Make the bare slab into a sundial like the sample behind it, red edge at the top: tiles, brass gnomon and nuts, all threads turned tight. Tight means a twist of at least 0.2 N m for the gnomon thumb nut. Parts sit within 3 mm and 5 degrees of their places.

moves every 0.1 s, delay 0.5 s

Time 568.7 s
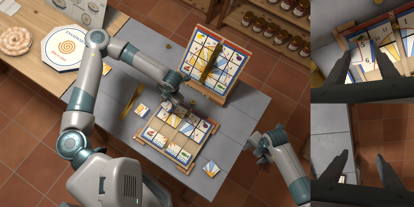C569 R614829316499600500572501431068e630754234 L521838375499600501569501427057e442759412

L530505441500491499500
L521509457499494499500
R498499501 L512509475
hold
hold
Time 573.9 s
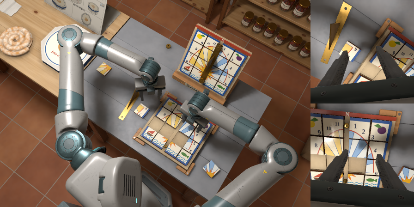C569 R542828351501600500581499441068e606750298 L494828386500600499599500517068e413755411

R429513530 L428512554501475501500
R443522524 L429522551501476501500
R459530518 L434531547501478501500
R477539510 L447538537501482501500
R490542504 L462541526501487501500
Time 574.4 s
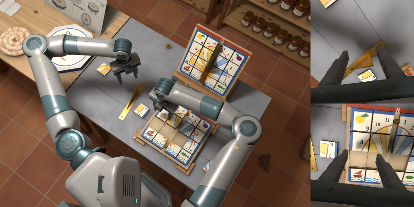C569 R509828365501600499581499441068e580751320 L466828409501600499587500550068e381758401

R498532501 L478531515501492501500
R500518499
hold
L499501499
L500500499501500500500
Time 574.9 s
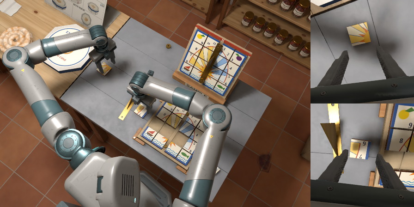C569 R487838375501600499581499441068e559758331 L439837429501600499566500575068e364763389

hold
hold
hold
hold
L501498498
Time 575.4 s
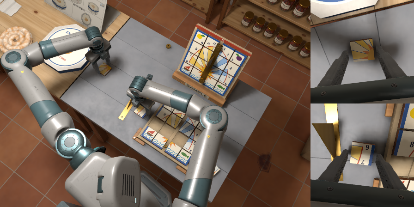C569 R486846375500600500581500441068e558763332 L433845433500600499561500580068e362764388

R502499498 L502498497
hold
hold
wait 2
R499504499
R498510499
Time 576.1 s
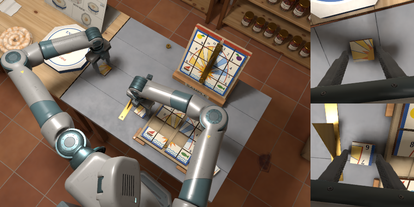C569 R486846375500600500581500441068e558763332 L433845433500600500561500580068e362764388

R498512499
R499511499
hold
R500503499500500500482
hold
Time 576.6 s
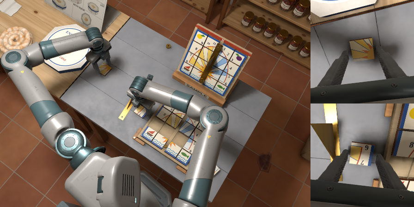C569 R486847375500600500581500441068e558763332 L433845433500600500561500580068e362764388

hold
hold
R500498499
R500492499
R500483498500502500490
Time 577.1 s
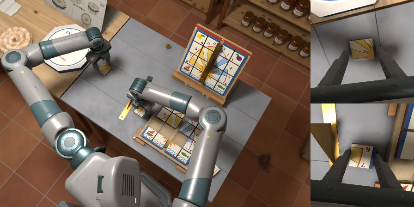C569 R486850375500600500581500441057e557766332 L433845433500600500561500580068e362764388

R502471497500508500500
R504462495500517500500
R507462492500531500500e508473496
R509468489500544500500 Le502498503
R512480487500555500500
R512489486500561500500
R513495485500564500500
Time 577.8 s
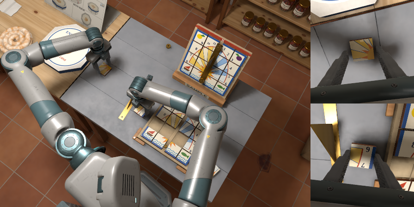C569 R486846375500600500579500439057e558763332 L433845433500600500561500580068e362764388

R513498485500565500500
R513498485500565500500
R514499485500566500500
R514499485500566500500
R514499484500566500500
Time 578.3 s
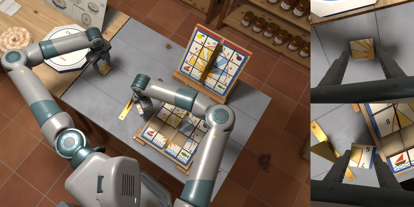C569 R490836371500600500532500405057e562754330 L433845433500600500561500580068e362764388

R514499484500566500500
R513499484500566500500
R513498485500566500500e511488492
R514499485500566500500
R513502485500563500500
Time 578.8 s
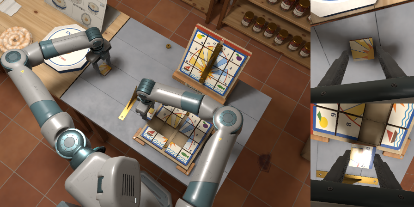C569 R495835366500600500445500416057e568751327 L433845433500600500561500580068e362764388

R512506487500558500500
R509513489500546500500
R507518492500534500500
R504516494500520500500
hold
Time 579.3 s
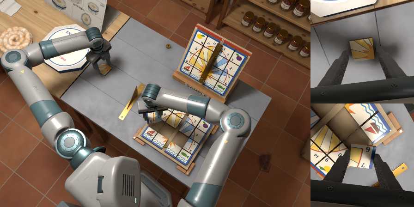C569 R501835361500600500400500492057e574747323 L433845433500600500561500580068e362764388

R501503498500504500500
hold
hold
hold
R501505498500501500500 L501505499
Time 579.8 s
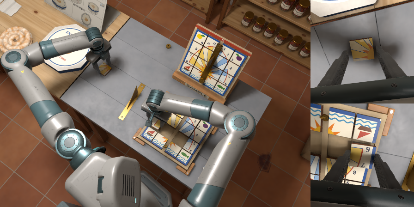C569 R504840357500600500414500551057e577747322 L433845433500600500561500580068e362764388

R501511498 L501511499
R501514498 L501513498
R500512498 L500511498
R500507498 L499507498
R500503498501500500510 L500503499500500500482
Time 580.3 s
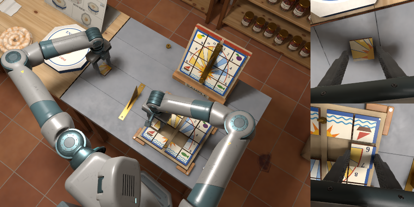C569 R504841357500600500416500554057e577748322 L433845433500600500561500580068e362764388

R500501499500500500507 L500500499
R500500499500500500500
hold
R500498499 L500498499
R500492499 L500491499500500500490
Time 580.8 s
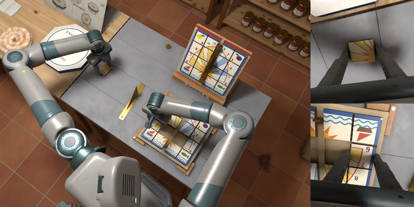C569 R505846357500600500416500555058e577751322 L434850433500600500561500579067e363765389

R501485498500499500504 L501482497
R507481493500496500500 L505468489500503500500
R516481485500491500500 L510457477500508500500
R530486473500483500500 L520454459500515500500
R543491463500475500500 L529459442500522500500
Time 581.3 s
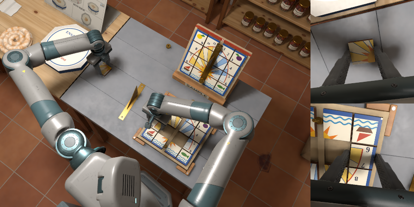C569 R505846357500600500416500555064e577751322 L434850433500600500561500579057e363765389

R554496455500469500500e550493458 L536471429500527500500e509491507
R559498450500466500500e553495451 L541482423500530500500
R561499448500464500500e554495444 L544491422499531500500
R562499447499463500500e554497438 L547496423499532500500
R562499447499463500500e550497434 L551498425499532500500
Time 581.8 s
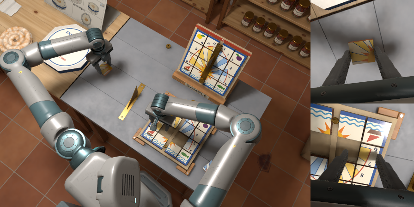C569 R510840352500600500411500545068e582747318 L438837425500600500568500573057e361763388

R562499447499463499500e548498429 L555499428499532500500
R562499446500463499500e544498423 L559499431499532500500
R562500447500463499500e539499419 L563500434499533500500
R559502449499465500500e534502418 L567499438499533500500
R554505453499468500500e526505424 L570499441499533500500
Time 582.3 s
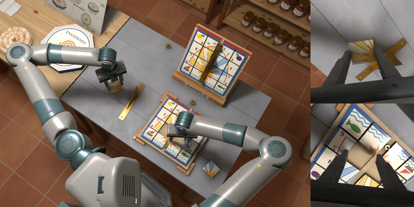C569 R535839333500600500400500498068e604745299 L455831396500600501592499540057e368760393

R543511462499474500500 L573500445499532500500
R531517471499481499500 L575502448499531500500
R518515483500488499500 L574507452499530499500
R508509491 L569514457499528499500
R502503497500498500500 L556523466499523499500
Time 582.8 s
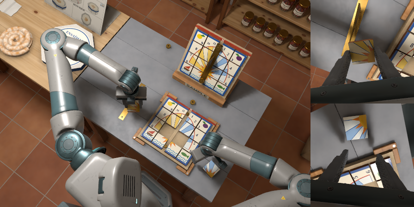C569 R560840313500600500413500450068e622744268 L480831371500600501600500496057e401756408

L540529475500517499500
R499499499 L524524486
hold
hold
hold
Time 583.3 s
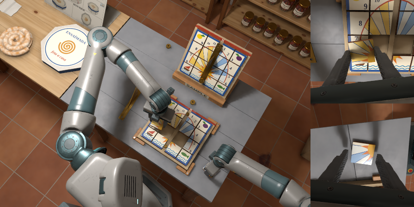C569 R570845304500600500426500432068e628748250 L509833353499600500590501456057e446755411

hold
hold
hold
hold
R498500501 L498499501
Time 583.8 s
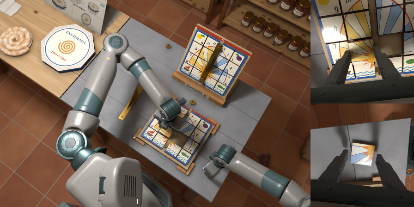C569 R570845304500600500426500433068e628748250 L518841348500600500584500446057e460761409

L497500501
hold
R498499500
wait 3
R499506500 L500504499501500502500
R498512500500500499500 L500509499502501503500
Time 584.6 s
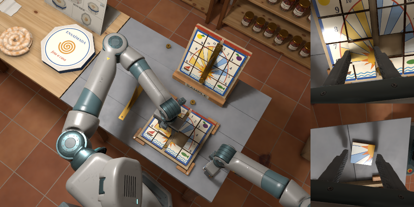C569 R570845304500600500426500433068e628748250 L517841348500600500584500446057e459762409

R499515499 L500511498502501503500
R499513500 L500510499
L499506499501500501500
R499503500500500500482 L499503499501500501510
L499501499500500500507
R499500499 L499500499500500500500
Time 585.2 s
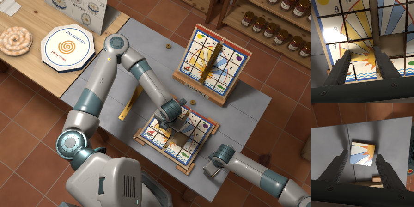C569 R570847304500600500426500433068e628749251 L517843348498600501584503445057e461762408

L499500500
R499498499 L499499500
R499492499 L500493499499500498500
R498483501500501500490e499487499 L499484500498500496464
R491471507500508500500e496479507 L492468505498499496500
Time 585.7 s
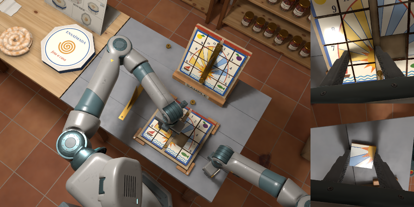C569 R570850304500600500426500432057e628752252 L518845348496600502584504445064e463764408

R482463516500517500500e492474520 L478458515
R467463530500532500500e486474540 L463455527500498500500
R455468542500544500500 L452457536500498500500
R447480549500554500500 L446467542500497500500
R443489552500559500500e464492580 L443477544500497500500
R441497553500561500500e461498579 L439487546500496501500
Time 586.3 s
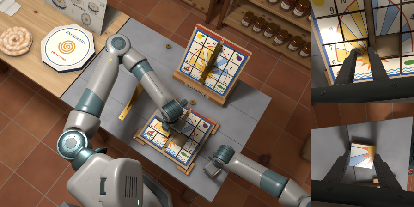C569 R570846304500600500425500434057e628749252 L519840347500600500584500445029e461762408

R442503552501560500500e456500575 L436493547500496501500
R450511544501552500500 L436497547500496501500
R462518534501540500500 L439500545
R476518521501525500500 L450504537501497501500
R488512510501513500500 L463509527
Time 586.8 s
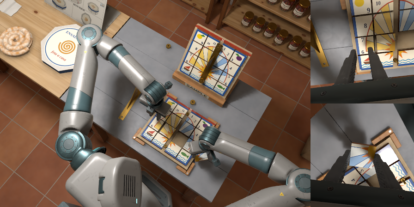C569 R553835320500600499401500487057e618741275 L501826361501600500585499448028e433752412

L478509516
L488506508
Le494500498
hold
hold
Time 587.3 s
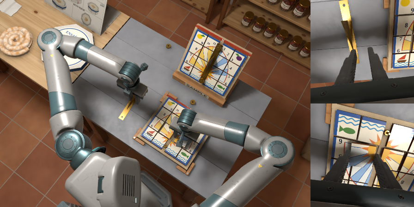C569 R534840337500600499414501551057e604743299 L476825380501600499588499452028e396755407

hold
hold
hold
R501499498 L501499498
R502499497 L502498497
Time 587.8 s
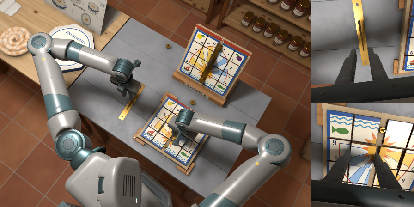C569 R533841338500600500416501555057e603744300 L470827384500600500588500453028e388757404

hold
hold
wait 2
L500510499
L500522500
R500499499 L500536500
